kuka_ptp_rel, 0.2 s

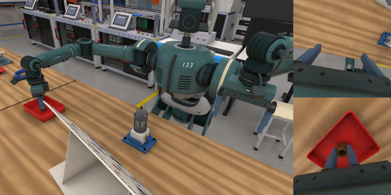R joints 99 65 -101 72 -86 88 -144, 502 -483 36, 1 0 -100, -49 -87 -1, 26. L joints -7 126 30 110 131 -94 34, 347 318 244, 0 0 -100, 0 -100 0, 110. Torso joints 253. Base. Camera 852 328 560, -72 -46 -52, -56 82 6

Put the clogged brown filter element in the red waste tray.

R: PTP_REL {A1 -0.93, A2 -0.03, A3 -0.12, A4 -0.12, A5 -0.03, A6 -1.00, A7 -0.10}
R: GRIP(0.0)
L: PTP_REL {A1 -0.14, A2 0.14, A3 0.06, A4 -0.08, A5 0.05, A6 0.06, A7 -0.01}
